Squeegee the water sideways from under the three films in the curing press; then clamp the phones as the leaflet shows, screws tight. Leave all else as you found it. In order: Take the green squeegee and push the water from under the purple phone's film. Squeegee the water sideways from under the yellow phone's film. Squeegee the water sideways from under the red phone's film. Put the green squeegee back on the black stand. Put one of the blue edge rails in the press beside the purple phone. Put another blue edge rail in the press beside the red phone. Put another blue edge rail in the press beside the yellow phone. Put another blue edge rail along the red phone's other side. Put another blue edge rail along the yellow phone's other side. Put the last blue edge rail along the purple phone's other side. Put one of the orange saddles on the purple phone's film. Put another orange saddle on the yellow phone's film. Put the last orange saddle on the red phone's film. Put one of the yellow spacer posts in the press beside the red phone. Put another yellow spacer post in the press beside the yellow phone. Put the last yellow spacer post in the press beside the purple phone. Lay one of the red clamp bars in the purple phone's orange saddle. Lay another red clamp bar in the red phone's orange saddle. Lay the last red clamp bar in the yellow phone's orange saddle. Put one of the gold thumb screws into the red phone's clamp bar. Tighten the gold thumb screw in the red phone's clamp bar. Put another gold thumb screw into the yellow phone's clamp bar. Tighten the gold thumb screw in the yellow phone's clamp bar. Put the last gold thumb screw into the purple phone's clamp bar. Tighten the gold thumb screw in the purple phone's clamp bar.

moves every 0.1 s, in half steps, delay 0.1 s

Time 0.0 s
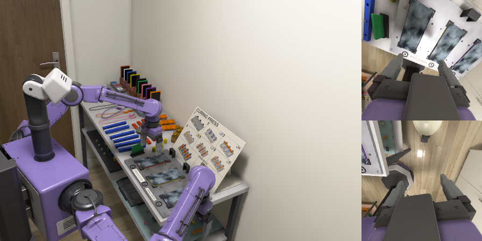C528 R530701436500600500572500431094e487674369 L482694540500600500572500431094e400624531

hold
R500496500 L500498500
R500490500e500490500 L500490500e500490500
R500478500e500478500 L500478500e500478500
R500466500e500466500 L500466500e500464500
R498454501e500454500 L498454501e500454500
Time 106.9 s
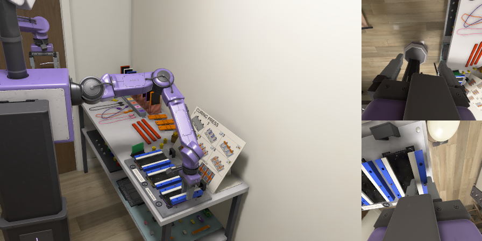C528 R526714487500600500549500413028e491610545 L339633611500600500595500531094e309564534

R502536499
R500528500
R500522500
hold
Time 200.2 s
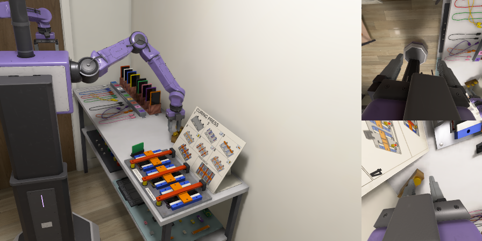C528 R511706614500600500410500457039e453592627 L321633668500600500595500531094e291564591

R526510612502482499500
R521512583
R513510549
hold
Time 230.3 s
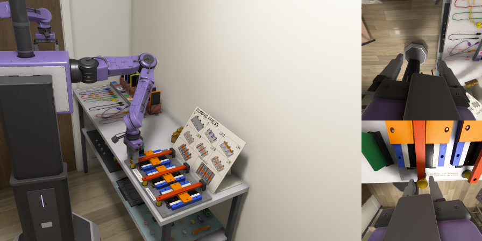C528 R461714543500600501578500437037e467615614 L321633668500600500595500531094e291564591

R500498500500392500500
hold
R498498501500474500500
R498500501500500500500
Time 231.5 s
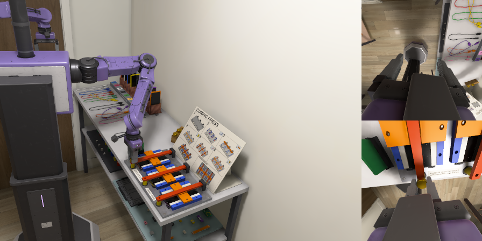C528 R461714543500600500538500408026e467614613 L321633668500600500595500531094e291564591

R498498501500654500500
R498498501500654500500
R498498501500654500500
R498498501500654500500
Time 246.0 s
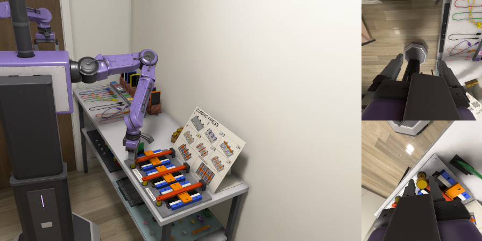C528 R461714543499600500512500599038e469608610 L321633668500600500595500531094e291564591

R519448524500486500500
R537458553500468500500
R560474582500442500500
R578488605500420500500
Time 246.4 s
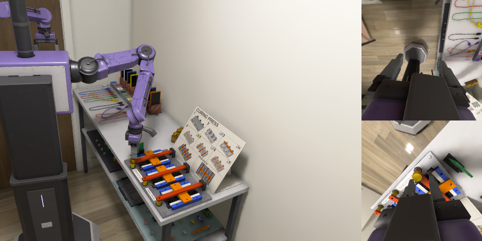C528 R465706549500600499498500600038e464602617 L321633668500600500595500531094e291564591

R590496621500408500500
R594498630500404500500
R596498633502402499500
R597498635502402499500
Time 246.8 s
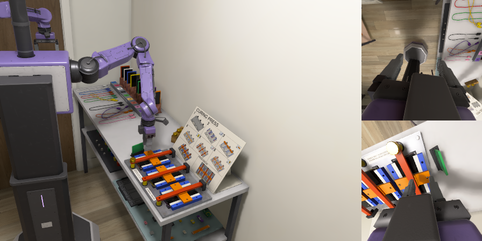C528 R480706568500600499449500586038e454596627 L321633668500600500595500531094e291564591

R596500633502402499500
R597500635502402499500
R599500634502402499500e474514528
R596500633500402500500
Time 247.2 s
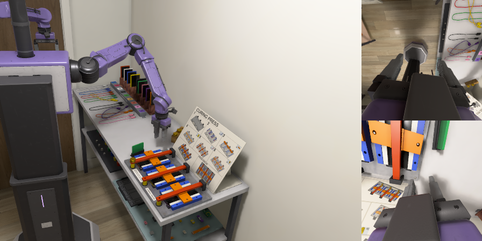C528 R495706589500600500412500548038e449596632 L321633668500600500595500531094e291564591

R589500624500400500500
R579504613500402500500
R563508589502426499500
R548512568
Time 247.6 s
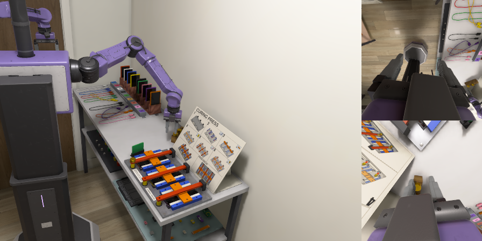C528 R509707608499600499400499498038e448600634 L321633668500600500595500531094e291564591

R530510539
hold
hold
hold
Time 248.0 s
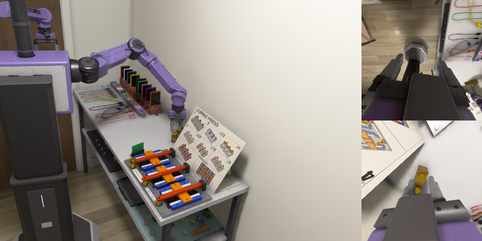C528 R512708613500600500400500491038e449601633 L321633668500600500595500531094e291564591

hold
R499516498499508498500
R499530498499516498500
R499542498500516500500e510528497
R501542497e513526494
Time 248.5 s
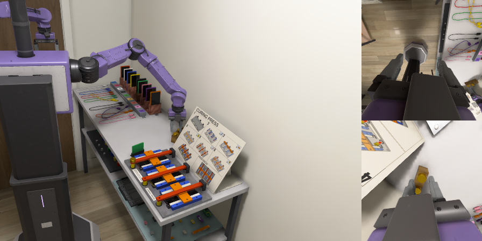C528 R512711613500600500400500495038e450603633 L321633668500600500595500531094e291564591

R500532500
hold
hold
hold
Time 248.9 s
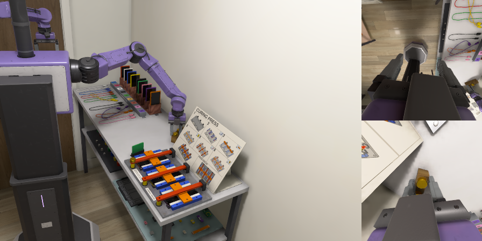C528 R512716612500600500400500498038e452606632 L321633668500600500595500531094e291564591

hold
R499500498499500498462
hold
hold
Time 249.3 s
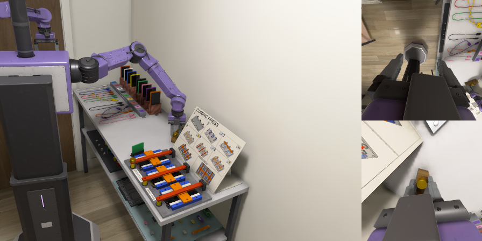C528 R512716612501600500400501498026e452606632 L321633668500600500595500531094e291564591

hold
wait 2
R500478500
R500458500
R500436500
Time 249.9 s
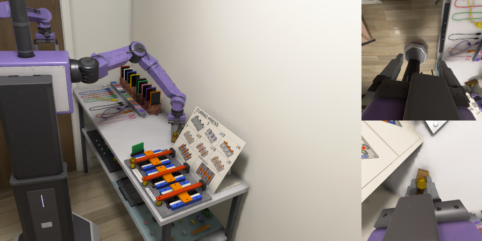C528 R512713612501600500400501498026e451604633 L321633668500600500595500531094e291564591

R497426499
R497424495
R496428487501498502500
R490442469501484502500e484472503
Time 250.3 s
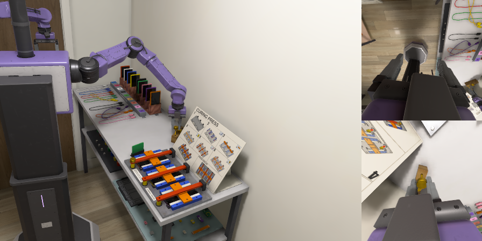C528 R512702612501600500400501498026e447598634 L321633668500600500595500531094e291564591

R482458449501464502500e489478501
R474474424500436500500e498486496
R468486402500416500500e508488489
R462492385500402500500e517494485
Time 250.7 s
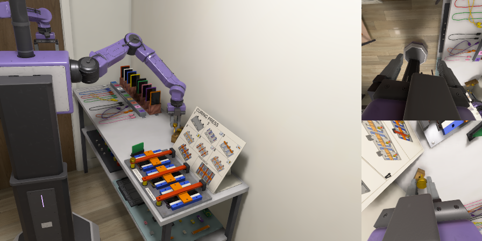C528 R509697604501600500403501477026e446596634 L321633668500600500595500531094e291564591

R458496373498396501500
R456498368498394501500
R455500366498392501500
R454500364500392500500
